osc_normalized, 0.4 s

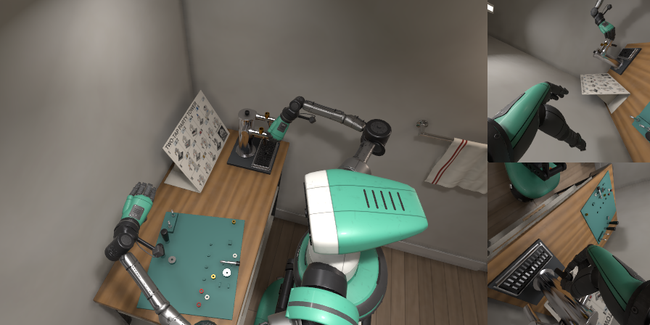R 353 -570 999, 49 -40 -78, 6 90 -42, 5, tips 15 31 124, 16 59 126, 7 45 62, -10 43 56, -22 42 51. L 642 30 1162, 42 -50 -76, 14 86 -49, 96, tips 15 12 123, 21 -106 124, 4 -106 125, -13 -107 122, -28 -104 102. Base. Camera 169 501 2084, 18 -62 -76, -95 -30 2

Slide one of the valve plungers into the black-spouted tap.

[0.000, 0.000, 0.000, 0.000, 0.000, 0.000, 0.79, -0.008, -0.055, 0.008, -0.010, 0.044, 0.009, 0.000, 0.000, 0.000, 0.000, 0.000, 0.000, 0.000, 0.000, 0.000, 0.000, 0.000, 0.000, 0.000, 0.000, 0.000, -1.00, 0.000, 0.000, 0.000, 0.000, 0.000, 0.000, 0.000, 0.000, 0.000, 0.000, 0.000, 0.000, 0.000, 0.000, 0.000, 0.000, 0.000, 0.000]
